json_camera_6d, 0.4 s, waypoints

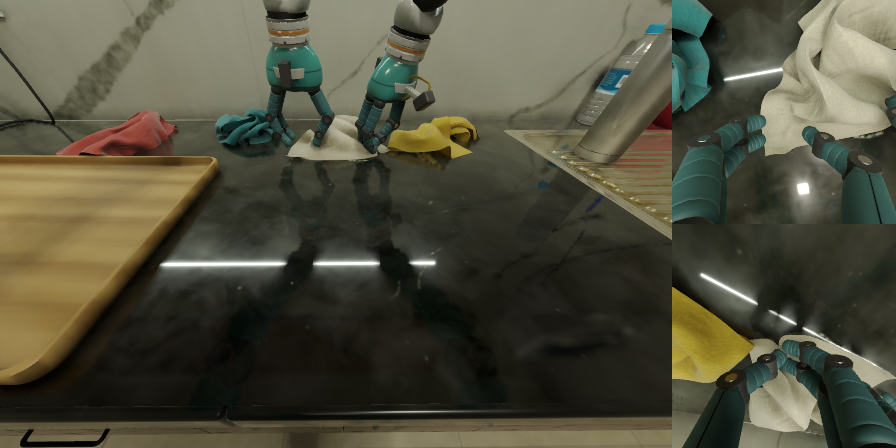R 75 -163 451, -17 60 78, -83 34 -44, 0, tips 0 -5 146, 12 6 147, -12 3 147. L -66 -170 440, 1 65 76, 98 16 -14, 39, tips 0 29 145, 12 -28 147, -12 -28 147. Base. Head 0 42. Camera 1052, 0 -74 -67
{"right": {"position": [0.075, -0.163, 0.451], "rotation": [0.530, 0.724, -0.441, -0.830, 0.337, -0.444], "gripper": 0.000, "thumb": [0.000, -0.005, 0.146], "index": [0.012, 0.006, 0.147], "middle": [-0.012, 0.003, 0.147]}, "left": {"position": [-0.066, -0.170, 0.440], "rotation": [0.213, -0.747, 0.630, 0.977, 0.159, -0.142], "gripper": 0.039, "thumb": [0.000, 0.029, 0.145], "index": [0.012, -0.028, 0.147], "middle": [-0.012, -0.028, 0.147]}, "base": [0.000, 0.000, 0.000], "head": [-0.001, 0.734]}

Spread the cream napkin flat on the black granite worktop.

{"right": {"position": [0.076, -0.160, 0.453], "rotation": [0.530, 0.723, -0.443, -0.831, 0.338, -0.443], "gripper": 0.000, "thumb": [0.000, 0.018, 0.133], "index": [0.012, -0.011, 0.138], "middle": [-0.012, -0.016, 0.137]}, "left": {"position": [-0.062, -0.164, 0.440], "rotation": [0.181, -0.743, 0.644, 0.984, 0.130, -0.126], "gripper": 0.039, "thumb": [0.000, 0.029, 0.145], "index": [0.012, -0.028, 0.147], "middle": [-0.012, -0.027, 0.147]}, "base": [0.000, 0.000, 0.000], "head": [0.000, 0.734]}
